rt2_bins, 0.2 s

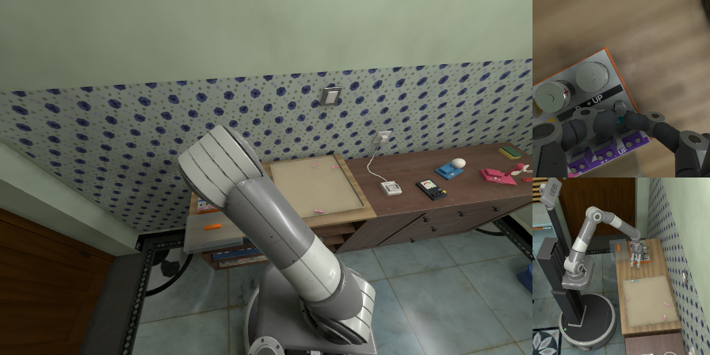R 518 329 905, 16 -6 -98, -26 -97 2, 6, tips 0 -17 158, 30 117 163, 0 13 161, -30 118 163. Base. Camera 16 162 1651, 62 4 -78, 7 -100 0

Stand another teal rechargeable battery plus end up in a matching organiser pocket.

0 128 128 128 128 128 128 248 128 128 128 128 128 128 128 129 129 128 128 128 128 128 128
